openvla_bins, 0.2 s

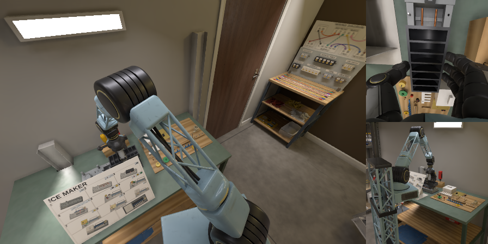R -397 215 926, 1 73 69, -54 -58 62, 81, tips 0 -54 176, 30 50 178, 0 50 178, -30 50 178. Base. Camera 928, 0 -73 -69

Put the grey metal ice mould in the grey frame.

130 127 129 128 128 129 109 128 128 128 128 128 128 128 128 128 128 128 128 128 128 128
